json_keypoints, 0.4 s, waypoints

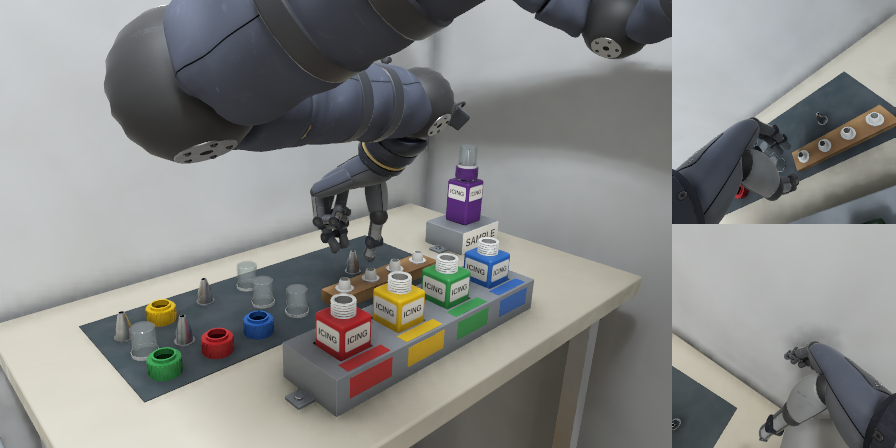R 681 -190 314, 0 0 -100, 100 0 0, 96, tips 15 -12 123, 21 106 124, 4 106 125, -13 107 122, -28 104 102. L 503 -1 91, -1 1 -100, -100 -2 1, 36, tips 15 -21 124, 24 -72 125, 6 -72 125, -10 -40 65, -21 -40 59. Camera 20 504 374, 67 -66 -34, -70 -72 0
{"right": {"points": [681.3, -190.2, 433.6, 623.2, -190.2, 313.6, 739.2, -190.3, 313.5], "thumb": [14.9, -12.1, 123.1], "index": [21.1, 105.7, 124.2], "middle": [4.0, 106.3, 125.3], "ring": [-12.5, 106.7, 121.6], "little": [-28.1, 104.4, 102.2]}, "left": {"points": [503.9, -2.1, 210.7, 474.8, -2.1, 91.0, 531.0, -0.8, 90.5], "thumb": [15.1, -20.8, 124.4], "index": [23.7, -72.2, 125.3], "middle": [5.9, -71.9, 125.5], "ring": [-10.0, -40.1, 65.3], "little": [-21.1, -39.5, 59.2]}}

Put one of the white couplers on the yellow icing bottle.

{"right": {"points": [680.7, -190.0, 433.9, 622.6, -189.9, 314.0, 738.6, -190.0, 313.9]}, "left": {"points": [525.1, -8.8, 175.7, 496.9, -8.4, 55.7, 553.3, -8.2, 55.8], "thumb": [15.3, -20.9, 124.4], "index": [23.7, -72.3, 125.3], "middle": [5.8, -72.0, 125.5], "ring": [-10.0, -40.0, 65.4], "little": [-20.7, -39.6, 59.3]}}
